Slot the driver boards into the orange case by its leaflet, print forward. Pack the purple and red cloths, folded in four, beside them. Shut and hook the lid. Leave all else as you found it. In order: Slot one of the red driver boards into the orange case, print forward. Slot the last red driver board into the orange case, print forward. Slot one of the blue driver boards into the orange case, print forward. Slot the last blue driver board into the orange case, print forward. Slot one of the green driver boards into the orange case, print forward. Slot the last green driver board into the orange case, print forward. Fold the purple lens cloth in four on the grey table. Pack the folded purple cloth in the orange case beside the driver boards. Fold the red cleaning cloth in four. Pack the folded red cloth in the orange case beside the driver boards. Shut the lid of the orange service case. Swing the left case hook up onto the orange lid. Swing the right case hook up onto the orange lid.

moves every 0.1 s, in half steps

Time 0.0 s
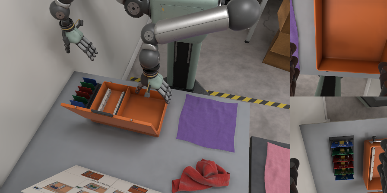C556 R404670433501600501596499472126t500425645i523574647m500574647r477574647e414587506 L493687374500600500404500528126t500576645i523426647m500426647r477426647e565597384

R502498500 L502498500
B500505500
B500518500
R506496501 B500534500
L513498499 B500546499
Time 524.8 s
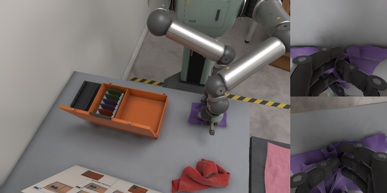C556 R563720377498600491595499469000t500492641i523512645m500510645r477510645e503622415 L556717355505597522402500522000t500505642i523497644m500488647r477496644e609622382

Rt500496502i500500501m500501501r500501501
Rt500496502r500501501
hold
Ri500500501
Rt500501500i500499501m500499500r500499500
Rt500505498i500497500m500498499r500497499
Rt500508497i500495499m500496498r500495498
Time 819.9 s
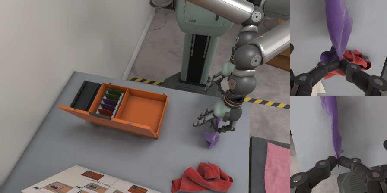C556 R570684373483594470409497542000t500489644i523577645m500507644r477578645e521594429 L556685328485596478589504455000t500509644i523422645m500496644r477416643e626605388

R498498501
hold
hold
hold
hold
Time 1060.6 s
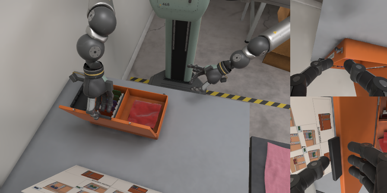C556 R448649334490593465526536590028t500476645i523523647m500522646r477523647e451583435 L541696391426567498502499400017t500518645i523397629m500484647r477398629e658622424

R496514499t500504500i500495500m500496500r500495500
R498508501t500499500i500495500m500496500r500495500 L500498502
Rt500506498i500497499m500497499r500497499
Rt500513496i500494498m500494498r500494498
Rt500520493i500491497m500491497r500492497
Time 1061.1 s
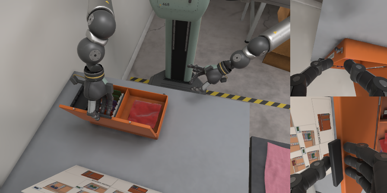C556 R448651333490593465526536589015t500483643i523516646m500516645r477516646e451585434 L541696391426567498502499400017t500518645i523397629m500484647r477398629e659622424

Rt500516494i500493498
Rt500509497m500495499r500495499
R499498506t500506498i500495499
R500498508t500505498m500496499r500496499
R503496513t500505498i500497499r500497499
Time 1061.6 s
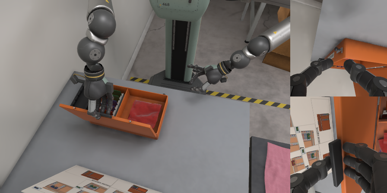C556 R448650334490593466526536590014t500484643i523515646m500515645r477515646e450585435 L541696391426567498502500400017t500518645i523397629m500484647r477398629e658622424

R506494520496500501500t500504499m500498500r500498500
R506492526494500501500t500503499i500498499m500499500r500499500
R508490535494500501500i500499500
R509490539494500501500
R513490542494500501500t500502500
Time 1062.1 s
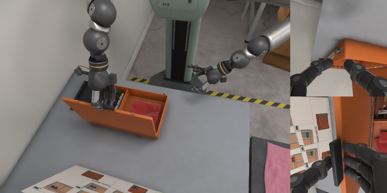C556 R450649342489591461526541588014t500484643i523515646m500515646r477515646e440580442 L541696391426567498502500400017t500518645i523397629m500484647r477398629e659622424

R514492544494500501500t500501500
R514492546494500501500
R511496548494500501500r500500501
R511498548494500501500t500499500i500501500m500501500r500501500
R512502546495500503500t500497502i500502501m500502501r500502501
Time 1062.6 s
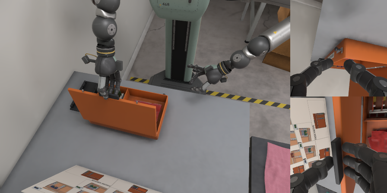C556 R454648354487589455525546585013t500484644i523515646m500515646r477515646e430577451 L541696391426567498502499400017t500518645i523397629m500484647r477398629e659622424

R511500540495500503500t500496502
R509502533496500501500t500497501m500502501
R506502526t500499500i500501500r500501500
R504502517498500500500
R502500509
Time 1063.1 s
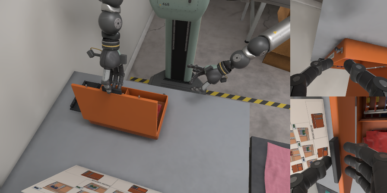C556 R456648360486587453524549583019t500481645i523517647m500517647r477517647e425576455 L541696391426567498502499400017t500518645i523397629m500484647r477398629e658622424

Rt500501500
hold
hold
R503500515498500500500
R506502526496500501500
R508506537496500501500e490494516
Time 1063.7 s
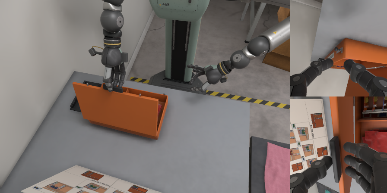C556 R457649363486586451524551583018t500481645i523517647m500517647r477517647e424576457 L541696391426567498502500400017t500518645i523397629m500484647r477398629e658622424

R512510544494500501500
R514516553493500503500
R515518557491500502500
R517524557491500502500
R517528559491500502500
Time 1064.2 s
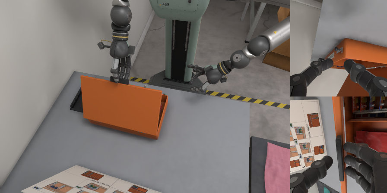C556 R461654377484582445523558578018t500481645i523517647m500517647r477517647e419576463 L541696391426567498502499400017t500518645i523397629m500484647r477398629e658622424

R516534555491500502500t500499500
R516538553491500502500e498502500
R515544551493500503500
R513546548493500503500
R512550544491500502500
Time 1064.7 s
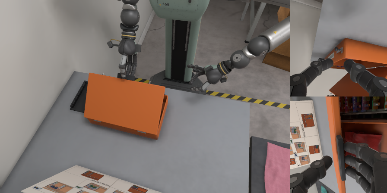C556 R464666390482576438521564573019t500480645i523517647m500517647r477517647e418577462 L541696391426567498502499400017t500518645i523397629m500484647r477398629e658621424

R511550540491500502500i500501500m500501500r500501500
R510554537491500502500
R511556533491500502500
R509556531491502502500e539520447
R506554526491502502500e546522445
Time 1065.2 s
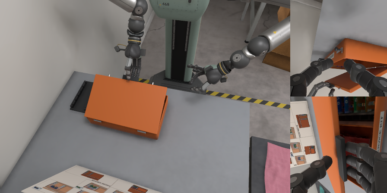C556 R467680398480571432520571568020t500480645i523518647m500518647r477519647e424582452 L541696391426567498502499400017t500518645i523397629m500484647r477398629e658621424

R505554522491500504500e549530441
R506552520493500503500e556524445
R505546515493500503500e559518450
R501538513493500503500e561516457
R502534511496500501500e562512465
